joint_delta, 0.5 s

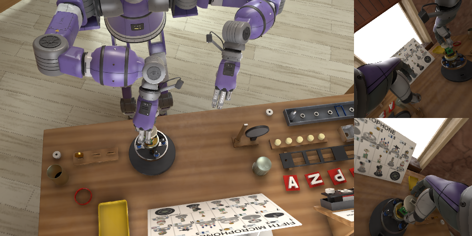R joints 135 17 -99 100 70 -95 109, 540 -11 206, 1 0 -100, 89 -45 1, 58, tips 15 10 125, 24 83 125, 6 83 125, -10 41 62. L joints 108 81 -65 131 73 -61 35, 474 230 243, 20 -8 -98, -91 35 -21, 46, tips 15 -16 124, 24 -77 125, 6 -77 125, -10 -40 66. Torso joints 403. Base. Camera 988 -22 1147, -45 10 -89, 17 99 3

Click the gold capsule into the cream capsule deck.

R510511509504509494487501t500500500i500500500m500500500r500499504 L500500500500500500501501t500500500i500499500m500500500r500500500 B500500500
